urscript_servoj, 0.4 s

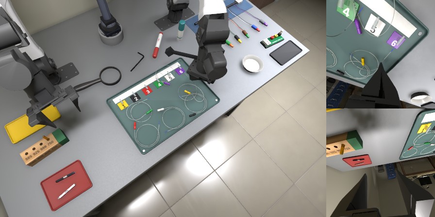R joints -6 -32 130 43 82 -7, 310 -308 138, 63 7 -77, -7 100 3, 75. L joints 25 22 97 55 95 46, 373 135 32, 12 5 -99, -35 94 0, 0. Camera 638 -242 700, -30 29 -91, 59 80 6
servoj([-0.1006, -0.5616, 2.2687, 0.7534, 1.4395, -0.1149]) # right
rq_move(0) # right
servoj([0.4422, 0.3877, 1.7004, 0.9640, 1.6645, 0.7973]) # left
rq_move(255) # left

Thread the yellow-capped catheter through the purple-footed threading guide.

servoj([0.4489, 0.3623, 1.7360, 0.9554, 1.6645, 0.8071]) # left
